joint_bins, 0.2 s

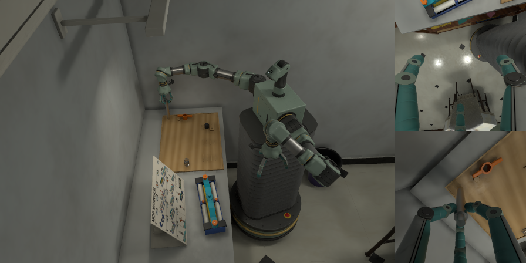R joints 92 51 -95 43 -121 107 42, 567 -555 184, 0 0 -100, -9 100 0, 19, tips 0 -17 146, 16 9 146, -16 9 146. L joints 153 76 -109 130 -109 146 -89, 253 359 404, 0 0 -100, 0 -100 0, 142, tips 0 82 147, 71 -41 147, -71 -41 147. Torso joints 376. Base. Camera 813 1202 1624, -18 -68 -71, -95 31 -6

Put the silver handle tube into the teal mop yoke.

136 127 124 126 126 136 123 8 128 128 128 128 128 128 128 128 128 128 128 128 128 128 128 128 255 128 128 128 128 128 128 128 128 128 128 128 128 128
